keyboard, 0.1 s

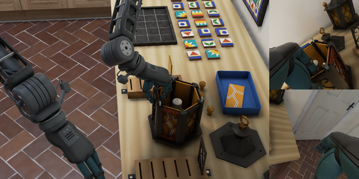R -124 747 511, 1 100 0, 77 -1 -63, 96, tips 15 -12 123, 21 106 124, 4 106 125, -13 107 122. L 81 801 800, 12 99 -2, -99 12 -12, 12, tips 14 -23 124, 24 -51 126, 6 -51 126, -10 -43 56. Base. Camera 1752, 0 69 72, 100 0 0

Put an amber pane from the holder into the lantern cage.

L> d1 x1 middle 0 -1 -1
